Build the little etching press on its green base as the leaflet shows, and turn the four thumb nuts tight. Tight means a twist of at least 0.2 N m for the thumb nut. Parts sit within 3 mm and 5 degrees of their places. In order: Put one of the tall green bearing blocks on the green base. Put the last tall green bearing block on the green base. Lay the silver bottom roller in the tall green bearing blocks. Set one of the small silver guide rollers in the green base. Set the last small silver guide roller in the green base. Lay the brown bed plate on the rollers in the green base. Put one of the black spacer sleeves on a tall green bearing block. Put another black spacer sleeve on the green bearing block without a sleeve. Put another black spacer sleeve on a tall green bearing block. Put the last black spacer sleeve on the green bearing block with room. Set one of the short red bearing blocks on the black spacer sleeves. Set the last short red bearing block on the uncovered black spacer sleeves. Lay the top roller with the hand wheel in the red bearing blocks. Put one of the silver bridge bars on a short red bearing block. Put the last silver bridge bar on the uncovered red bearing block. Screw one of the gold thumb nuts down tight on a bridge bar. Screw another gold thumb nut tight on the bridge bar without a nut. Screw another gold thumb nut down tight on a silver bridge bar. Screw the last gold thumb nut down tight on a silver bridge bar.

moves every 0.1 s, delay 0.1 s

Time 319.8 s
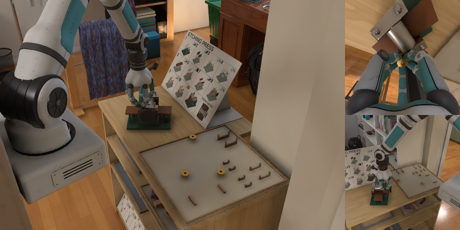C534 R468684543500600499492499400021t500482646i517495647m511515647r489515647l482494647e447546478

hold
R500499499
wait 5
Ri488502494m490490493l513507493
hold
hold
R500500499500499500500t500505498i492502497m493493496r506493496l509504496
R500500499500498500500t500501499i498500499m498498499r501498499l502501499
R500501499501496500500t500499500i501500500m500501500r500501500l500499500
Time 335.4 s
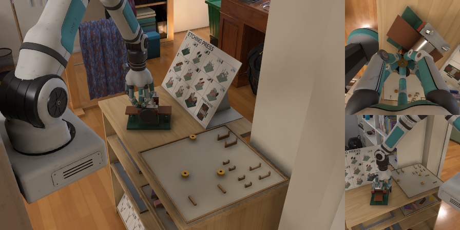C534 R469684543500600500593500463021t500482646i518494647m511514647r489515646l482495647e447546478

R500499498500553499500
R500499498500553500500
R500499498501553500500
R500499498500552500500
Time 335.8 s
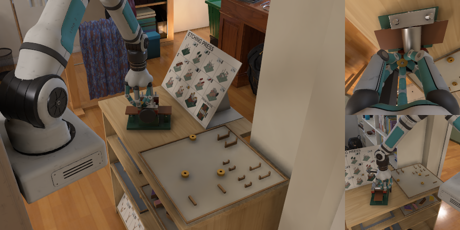C534 R469684543500600500530500405020t500482646i518494647m510514647r489515646l482495647e447545478

R500498498500546500500
R500499499500527500500
R500499499500509500500
hold
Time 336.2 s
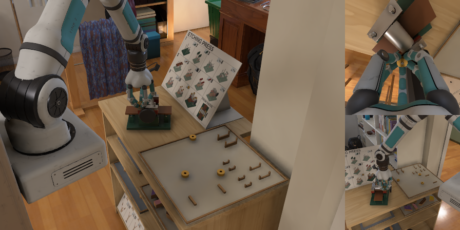C534 R469684543500600500488500401020t500482646i518494647m510514647r489515646l482495647e447546478

Rt500506497i490504494m493493495r506494496l511501494
Rt500505497i491504495l511500495
hold
Rm494493495
R500499499l511501495
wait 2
R500499499500499500500t500503499i494503497m496495497r504496498l507501497
R500499499500498500500t500501499i499501499m499499499r501499499l502500499
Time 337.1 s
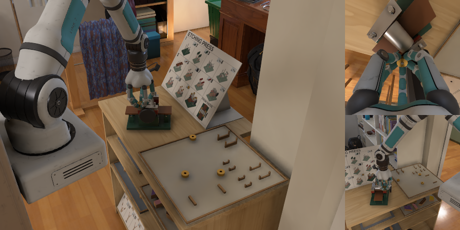C534 R469684543500600500489500401021t500481646i518494646m510514647r489516647l482495647e447546478

R500499499500496500500t500499500i501500500m500501500r500501500l499500500
R500499499500491500500
R500499499500474500500t500499500i501499500m501500500r500501500l499500500
R500499499501457500500t500499500m501500500l499499500
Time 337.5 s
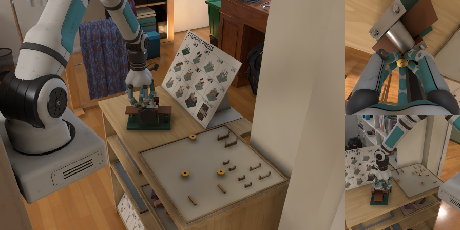C534 R469684543500600499508499400025t500480646i519494647m511516647r488517647l480494647e447546478

R500499498501449500500t500496500i503499500m503502500r498502500l497499500
R500499498500448500500m502502499
R500499499500448500500t500498500
R500499499500448500500m501502500l498499500
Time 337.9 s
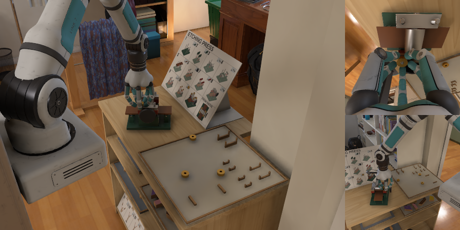C534 R469684543500600500574500433030t500476646i522493647m513518646r486519647l478493647e447546478

R500499499500447500500i501500500l499499499
R500499499500447500500
R500499499501448500500
R500499498500448500500
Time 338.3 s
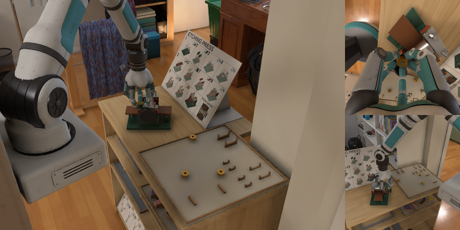C534 R469685543500600500600500504031t500476646i522493647m514519647r486519647l477492646e447546478

R500499498500447500500
R500499499500447500500
R500499499500448500500
R500498499500448500500
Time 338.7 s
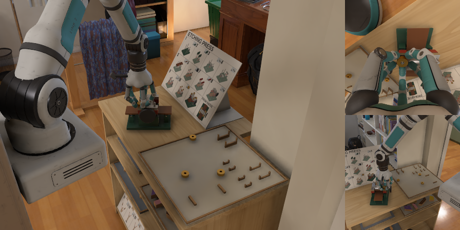C534 R469685543500600500569500573031t500476646i522493647m514519647r486519647l477492646e447546478

R499498499500447500500
R500499498500447500500
R500499498500448500500
R500499499500448500500
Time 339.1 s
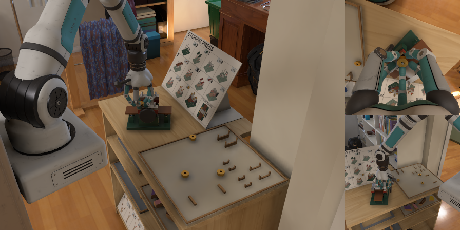C534 R469685543500600500507500600031t500476646i522493647m514519647r486519647l477492646e447546478

R500499499500447500500
R500499499500447500500
R500499499500448500500
R500499499500448500500
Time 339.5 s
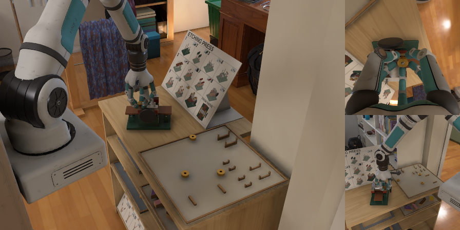C534 R469684543500600500435500576031t500476646i522493647m514519647r486519647l477492646e447546478

R500499498500447500500
R500499498500447500500
R499499499500448500500
R499499499501448500500
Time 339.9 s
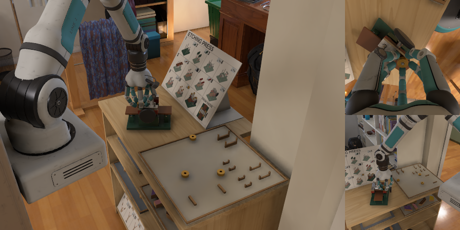C534 R469685543500600499400500500031t500476646i522493647m514519647r486519647l477492646e447546478

R500499499501447500500
R501498498500447500500
R500498499500447500500
R500499499500453500500
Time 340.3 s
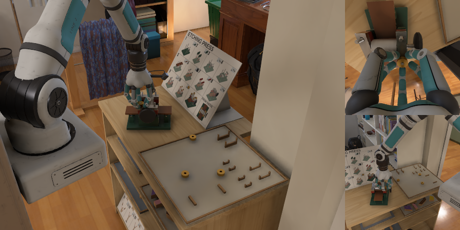C534 R469684543500600500423500437031t500476646i522493647m514519647r486519647l477492646e447546478

R500499499500471500500
hold
hold
Rm500499500r501499499
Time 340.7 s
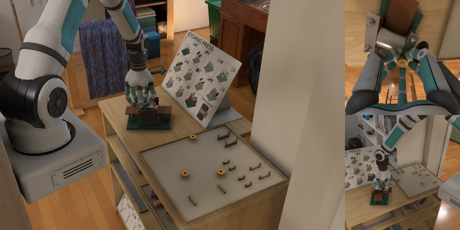C534 R469684543500600499450499414031t500476646i522493647m514519647r486519647l477492646e447546478

R500499498501503500500t500503500i496501500m498497500r503496499l503501500
R500499498501509500500t500504500i495502500m497496500r503496500l504501500
R500499499500526500500t500504500m497496500r503496500
R500499499500543500500t500504500i495502500m497496500r500501500l505502500
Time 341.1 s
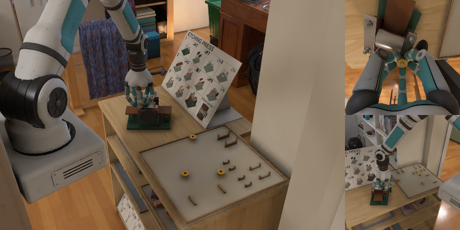C534 R469684543500600500435500424025t500480646i519494647m512516647r488517647l480493647e447546478

R500499499500551500500t500505500i495502500m497495500r499500500l504502500
R500499499500553500500t500500499i499501499m499499499r500497499l501500500
R499499499500553500500t500502498i494502496m496495496r505492496l505501497
R499500499500553500500t500505497i490504494m492491493r508489494l510502495
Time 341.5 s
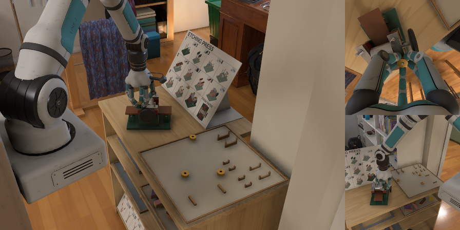C534 R469684543500600500402500481024t500481647i518494648m512515648r488518647l481495647e447546478

R500499499500553500500t500508496i487505493m490489492r509488493l512503493
R501499499500553500500m491490493
R501499499500553500500i488506493r508490494l511502494
R500498499500553500500
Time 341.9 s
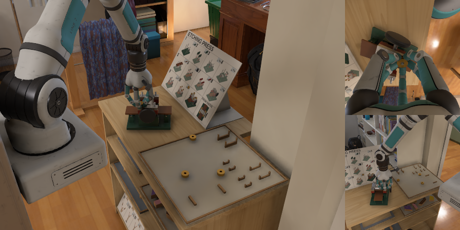C534 R468685543500600500423500563021t500482646i517493647m511514647r489516647l482495646e447546478

R500498499500552500500i488507493m490491493r508490494
R500498499500552500500l511501494
R501498499500553500500
R501499499500553500500
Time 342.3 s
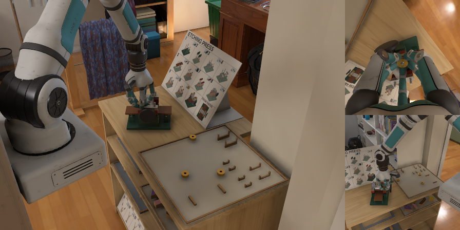C534 R468685543500600500479500598021t500482646i517494647m511514647r489516647l482495646e447546478

R501499499500553500500
R501498499500553499500
R501498499500553499500i488507493r509491494
R501499499500553500500
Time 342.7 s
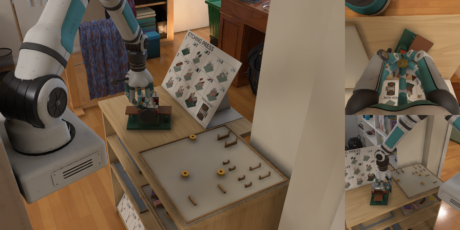C534 R468685543500600500554500584021t500482646i517494647m511514646r489516647l482494646e447546478

R501498498501553500500
R501498498500553500500
R501499498500553500500
R501499498500553500500
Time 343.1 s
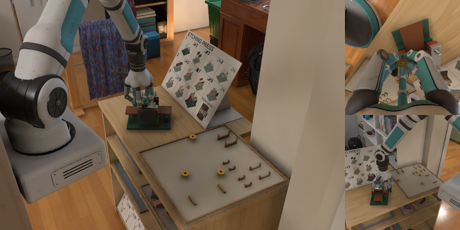C534 R468685543500600500599500512021t500482646i517494647m511514646r489516647l482494646e447546478

R500498498500553500500
R500498498500553500500i488508493r509491494l511501495
R500499498500553500500
R500499498500552500500
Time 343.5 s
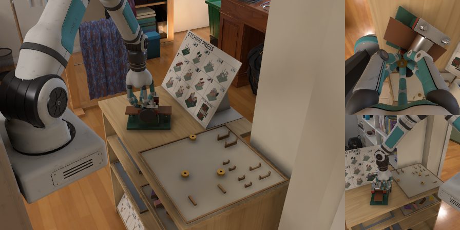C534 R469685543500600500579500439021t500482646i517494647m511514646r489516647l482494646e447546478

R500498498500553500500
R500499498500553500500
R500499498500553500500
R500498498500548500500
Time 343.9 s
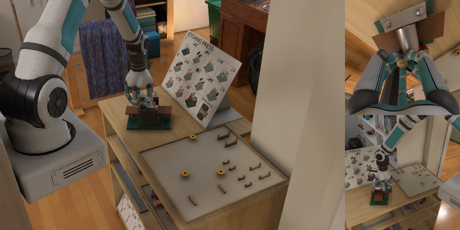C534 R469685543500600500523500403021t500482646i517494647m511514646r489516647l482494646e447546478

R500498499500529500500
hold
hold
hold
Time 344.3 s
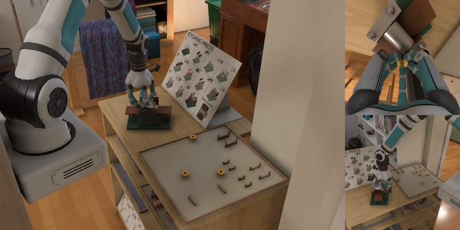C534 R469685543500600500488500401021t500482646i517494647m510514646r489516647l482494646e447546478

hold
Ri488507492r510491493l512501494
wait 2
Rt500505498i491505495m493493496r508494496l508501496
R499498499500498500500t500501499i497501499m498498499r502498499l502500499
R499498499500496500500t500499500i501500500m500501500r499500500l499500500
R500498499500491500500
R500498499500474500500t500499500m500500499r500501500l499500500
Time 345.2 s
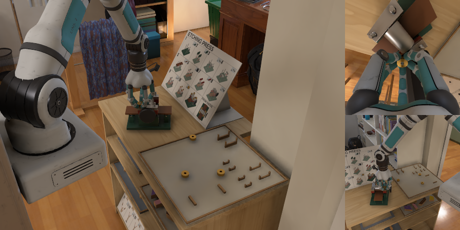C534 R469685543500600499492499400024t500481646i518494647m511516647r488517647l481493646e447546478

R500499498501456500500t500499500i501500500m501500500
R500499498501447500500t500497500i503499500m502501499r499503499l497499500
R500499498500446500500m502501499
R500499499500446500500
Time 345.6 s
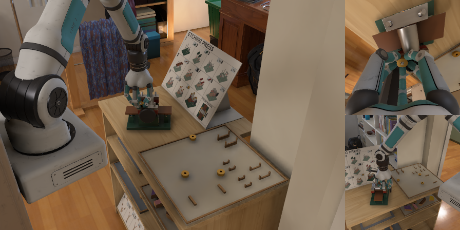C534 R469685543500600500553500415027t500478646i520494647m512517647r487518647l479493646e447546478

R500499499500446500500i502499500m502502500r499501500
R500499499500446500500
R500499499500446500500t500499500
R500499498500446500500
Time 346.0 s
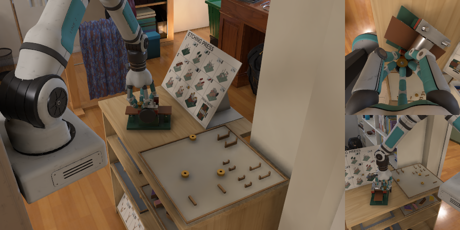C534 R469685543500600500598500479031t500477646i522493647m514519646r486520646l478492646e447546478

R500499498500445500500
R500498499500445500500
R500498499500446500500
R500499499500446500500
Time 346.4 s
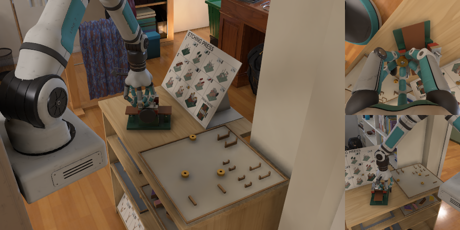C534 R469685543500600500583500556032t500476646i522493647m514519646r486520646l478492646e447546478

R500499499500446501500
R500499499500446501500
R500499498500446500500
R499499498500446500500
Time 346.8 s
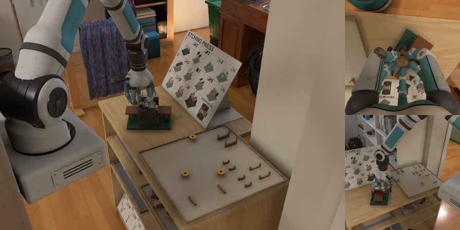C534 R469685543500600500518500598032t500476646i522493647m514519646r486520646l478492646e447546478

R499499499500446500500
R500499499501445500500
R500499499501445500500
R500498499500446500500
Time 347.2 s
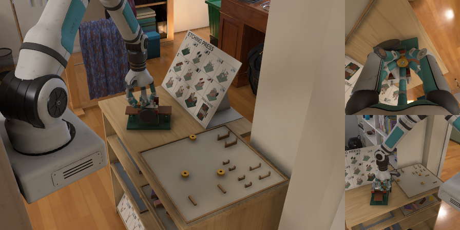C534 R469685543500600500442500581032t500476646i522493647m514519646r486520646l478492646e447546478

R500499499500446500500
R500499498500446500500
R500499498500446500500
R500499499500446500500
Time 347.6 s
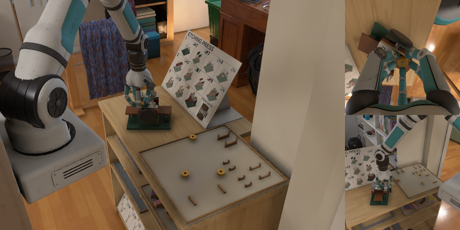C534 R469685543500600500401500515032t500476646i522493647m514519646r486520646l478492646e447546478

R500499499501446500500
R500499499501445500500
R500498498500445500500
R500499499500456500500
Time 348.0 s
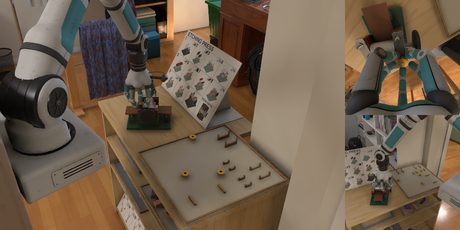C534 R469685543500600500421500439032t500476646i522493647m514519646r486520646l478492646e447546478

R500499499500477500500
hold
hold
hold
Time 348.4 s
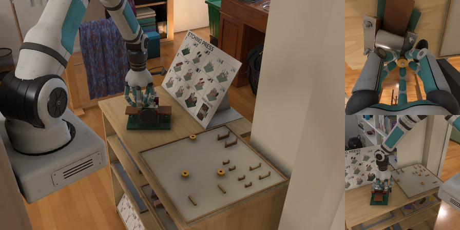C534 R469685543500600499443499418032t500476646i522493647m514519646r486520646l478492646e447546478

hold
hold
R500500498
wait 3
R500498499501503500500t500502500i497501500m498498500r501498500l502501500
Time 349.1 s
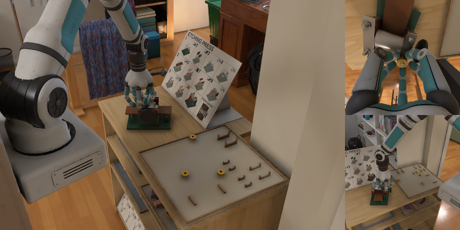C534 R469685543500600499442499418032t500476646i522493647m514519646r486520646l478492646e447546478

R500498499501509500500t500504500i495502500m497497500r502496500l504502500
R500499499500526500500m497497500
R500499499500543500500t500504500i495502500m497496500r503496500l505502500
R499499499500551500500t500504501i495502500m497496500r500499500l505501500
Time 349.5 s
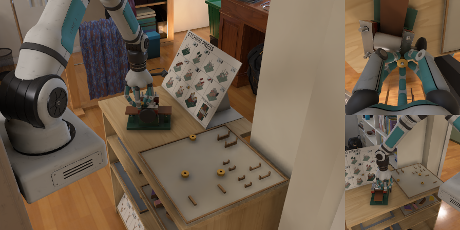C534 R469685543500600500423500436025t500480646i519494647m512516646r488517647l480494647e447546478

R499499498500552500500t500504501i499501500m499500500r500500499l500499500
R500499498500553500500t500502499i495502497m497497498r503496498l505501498
R500500499500553500500t500510493i482507489m489486490r511485491l518505490
R500499499500553500500t500519487i471510480m483476481r518476482l529509480
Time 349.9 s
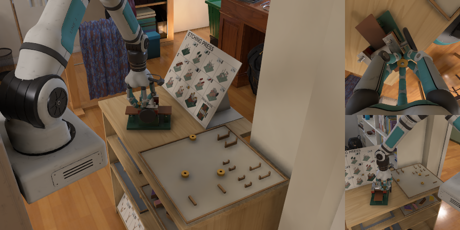C534 R469685543500600500400500499023t500482648i518493648m512516647r488517647l481495647e447546478

R500499499500553500500t500522485i467512475m480473476r520473477l533509475
R500498499500553500500
R500498499500553500500i469514475
R500498499500553500500
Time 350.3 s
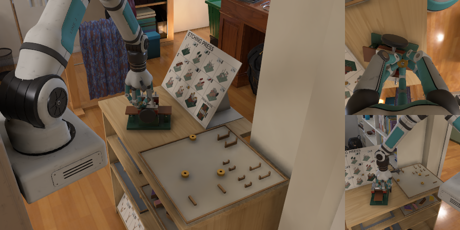C534 R469685543500600500428500569019t500483645i516492647m511514646r489515646l483496646e447546478

R500498499500553500500r519475478l532507477
R500498499500553500500
R500498499500553500500
R500498499500553500500i470515475m479475476l532506477
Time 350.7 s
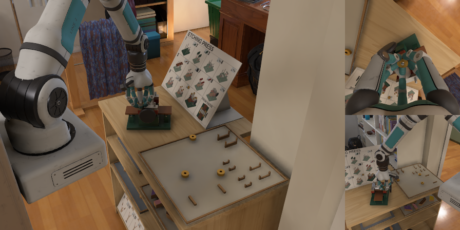C534 R468685543500600500508500600019t500483645i516492647m512514646r489515646l483496646e447546478

R500498499500553500500
R500498499500553500500
R501498499500553499500
R501498499500553499500i470516475
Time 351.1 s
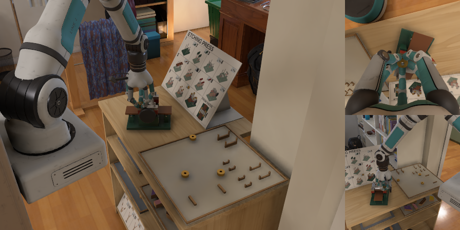C534 R468685543500600500576500565019t500483645i516492646m511514646r489514646l483496646e447546478

R501497499500553500500
R501497499501553500500
R501498499501553500500
R501497498500553500500i470517476l533505477
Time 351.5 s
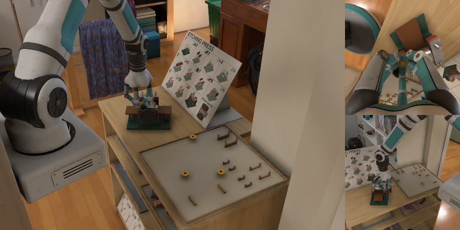C534 R468685543500600500600500503019t500483645i516492646m511514646r489514646l483496646e447546478

R501497498500553500500
R501497499500554500500
R501497498500554500500i471519475m477477477r517475479l533503477
R501497499500554500500i471521475m475478477r515474479l533501477
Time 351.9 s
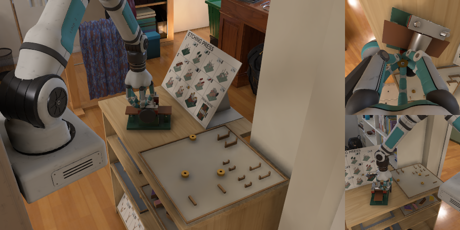C534 R468685543500600500567500425019t500483645i515490647m514512646r492516646l483498646e447546478

R501497498500554500500r513472479l534499477
R502498497500553500500m471481476r510469479l531502478
R500497497500540500500i475521477m470484478r507467479l533501477
R500497496500520500500i477523477m469487478r504465478l535496476
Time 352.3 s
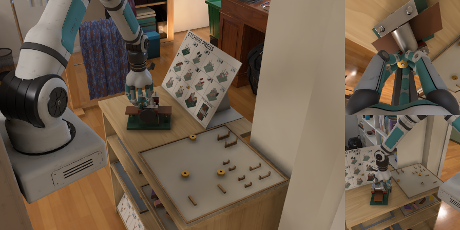C534 R469685543500600500498500400018t500485644i511490645m516506644r499520645l482500646e447546478

Ri479525479m468489479r502464479l536492476
Ri479526479m467490479r501464479l537491476
R500499498500500500500t501519487i480527479m466491479r500463478l537490475
Rt501519488r500462478l537490475
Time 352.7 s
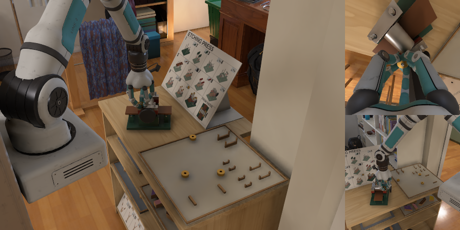C534 R469685543499600501488500401018t500485644i511490645m516506644r498519645l482499646e448546478

Rt501519488i481528479m465492479r499461477
Rt501519488l538493474
R498499499t501519487
Rt501519487i480522480m468490479l538500473
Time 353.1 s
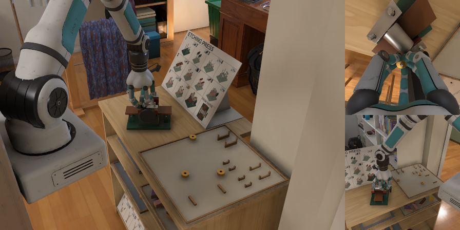C534 R469685543499600501489500401017t500485645i513496645m512509645r492518646l481492647e448546478

Rt500519487i473506478m482478478r520471475l520524481
Ri480492488m494472481l519527481
Rt500518489i484493490m494473483r519477481l516524485
R496499500t500507496i494499496m497489495r507489494l507509495
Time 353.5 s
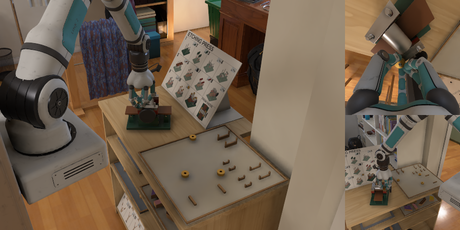C534 R470685543499600500489500401020t500484645i507512638m498517643r488516646l491481643e448546478

R495498499500501500500t500499499i501500499m498500499r496499500l498500499
Rt500499499i501500499m499501499r495499500l496500500
R496499499500500500500t500499499i502500499m500500498r494499500l496500500
R498499499m501499499r497500500l495500501
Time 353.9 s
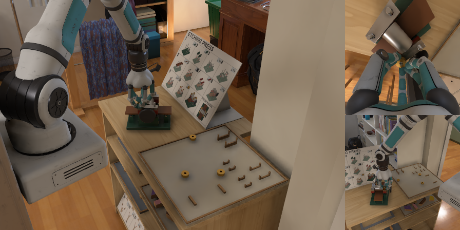C534 R469685543500600500487500401025t500481645i510513638m498520644r485516647l489482643e447546478

Rt500498500i501498500m502500499r498502500l495499500
Rt500497500i502498501m503502500r499503500l495499500
Ri502497501l497499500
Rt500499500i501497501l499499500
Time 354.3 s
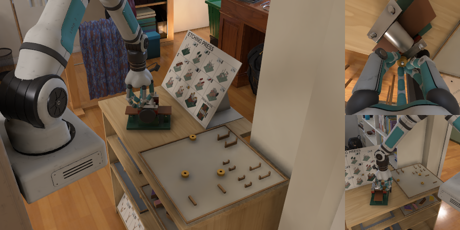C534 R468685543500600500487500401028t500479645i511512637m499521643r482517647l484481643e447546478

R500498499t500501500m501500500r501501500l501499500
R500493499t500502500m499500500r501500500l502499500
R500487498i500498501l502500500
R504483491500496500500i499498501l502500500
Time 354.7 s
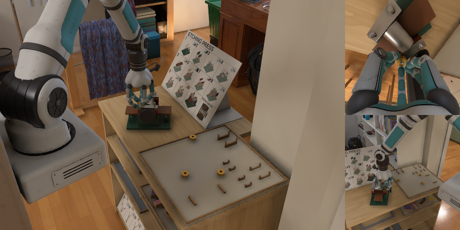C534 R469683543500600500487500401030t500479645i512510638m500522643r483519647l484479643e447544477

R509484482500491500500t500499501i506492505m507499502r501500500l497506502
R515489472500480500500t500498501i509488506m510498503r502501500l495508503
R520495465500468500500t500497501i509488506m511499503l494508503
R522501462500460500500i507491504m508499502l495507502
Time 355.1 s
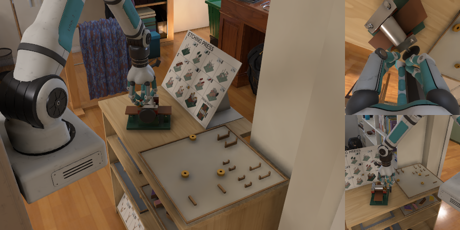C534 R473678534500600500509500400029t500478646i517501643m507520645r484519647l481486645e449538470

R522504462500456500500i504494503r501500500l497505501
R521505462500455500500r501500500
R520505463500456499500i501498501m502500500
R520506463500456499500m501500500l500501500
